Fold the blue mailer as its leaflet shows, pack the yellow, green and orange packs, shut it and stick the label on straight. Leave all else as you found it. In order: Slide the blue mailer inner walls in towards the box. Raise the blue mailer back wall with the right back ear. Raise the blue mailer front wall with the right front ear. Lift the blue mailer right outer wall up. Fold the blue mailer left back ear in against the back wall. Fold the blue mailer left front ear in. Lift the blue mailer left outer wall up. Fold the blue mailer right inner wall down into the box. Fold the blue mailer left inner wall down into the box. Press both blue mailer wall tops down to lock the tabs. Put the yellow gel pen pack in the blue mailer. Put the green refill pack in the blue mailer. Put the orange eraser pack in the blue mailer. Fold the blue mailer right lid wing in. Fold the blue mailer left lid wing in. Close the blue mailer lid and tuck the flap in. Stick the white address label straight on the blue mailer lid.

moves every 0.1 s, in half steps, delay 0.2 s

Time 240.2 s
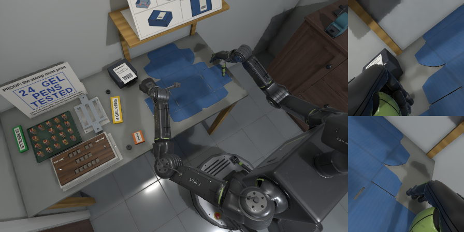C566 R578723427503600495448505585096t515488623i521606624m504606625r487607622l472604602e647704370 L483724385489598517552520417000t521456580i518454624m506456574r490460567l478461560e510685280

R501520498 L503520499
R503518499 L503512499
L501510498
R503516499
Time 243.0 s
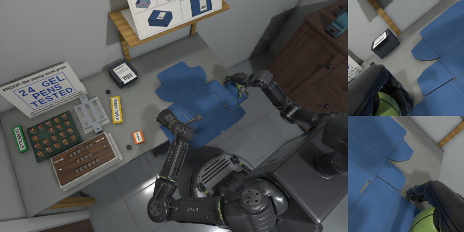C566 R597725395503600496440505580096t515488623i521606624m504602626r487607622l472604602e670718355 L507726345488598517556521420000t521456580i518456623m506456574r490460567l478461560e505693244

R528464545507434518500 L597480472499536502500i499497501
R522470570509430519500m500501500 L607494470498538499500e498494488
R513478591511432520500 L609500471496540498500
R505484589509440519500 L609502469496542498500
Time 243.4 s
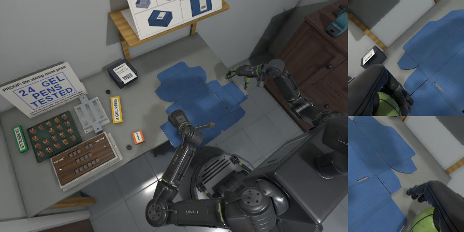C566 R602718403493600501412493548096t515488623i521606624m504606625r487607622l472604602e681712359 L524720341492598519536520409000t521456580i517454624m506456574r490460567l478461560e503690242

R499488574506452516500 L610504467498540499500
R498492540505472509500 L609502469498540499500
L607502470498538499500
L595500472498534499500
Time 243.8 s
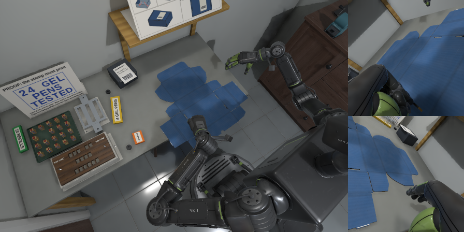C566 R603715419481598501403481512096t515488623i521606624m504606625r487607622l472604602e681703368 L545720335497598519511519402000t521456580i517454624m506456574r490460567l478461560e504691241

L576500476499528497500
L542500488499516497500
hold
L501498498500500500500
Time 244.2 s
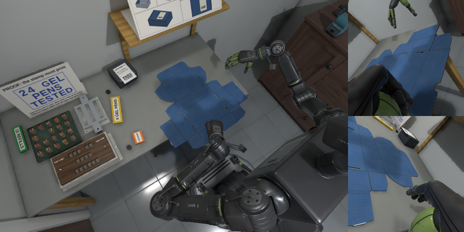C566 R603715421480598501402480508096t515488623i521606624m504606625r487607622l472604602e680703369 L565721329502598518486518403000t521456580i517454624m506456574r490460567l478461560e506695246

hold
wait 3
L498498499
L498500499
hold
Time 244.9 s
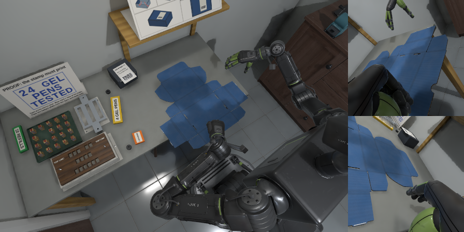C566 R603715421480598501402480508096t515488623i521606624m504606625r487607622l472604602e680703369 L567721329503598517484517403000t521456580i517454624m506456574r490460567l478461560e507696247

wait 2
Rt505503501i500502499m500501500
Rt533524502i501509496m500508499r500503499
Rt556554489i503525486m500519495r499512496l498504497
Rt552579469i505535476m500532487r497524488l494507495
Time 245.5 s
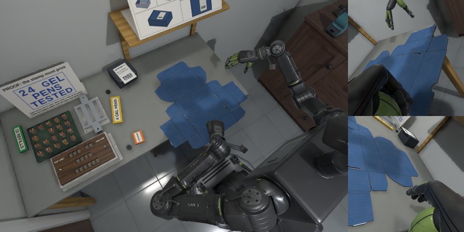C566 R603715421480598501402480508096t515488623i521606624m504606625r487607622l472604602e680703369 L567721329503598517484517403000t521456580i517454624m506456574r490460567l478461560e507696247

Rt515586454i505528477m500536480r496527484l491513489
Rt486563463i503514486m500520487l491515486
Rt479533480m500510491r498510492l494511489
Rt489511493m500505495r499508492
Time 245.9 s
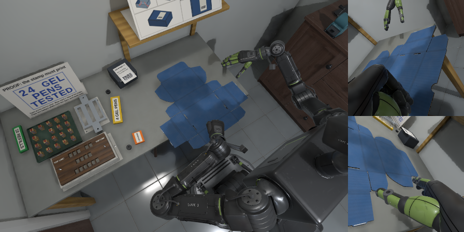C566 R603715421480598501402480508066t579554604i525635607m504634617r485626614l469607600e680703369 L567721329503598517484517403000t521456580i517454624m506456574r490460567l478461560e507696247

Rt492505498i500503496r499506493l498504496
R490510509501498507500t495503499l498505494 L501508498
R473534527501492518500 L506528501
R461560540500488526500 L508542501e510516491
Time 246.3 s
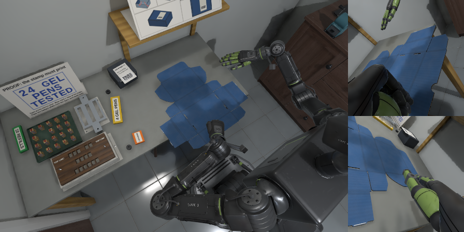C566 R603715421480598501402480508030t560601575i526640601m504652603r483642600l462618591e680703369 L567721329503598517484517403000t521456580i517454624m506456574r490460567l478461560e507696247

R452574545501488529500 L504542500e509512489
R450580546502490529500 L502536501e508512486
R454576535503492523500 L500536500e510512487
R464570517502496512500 L500540500e510512487
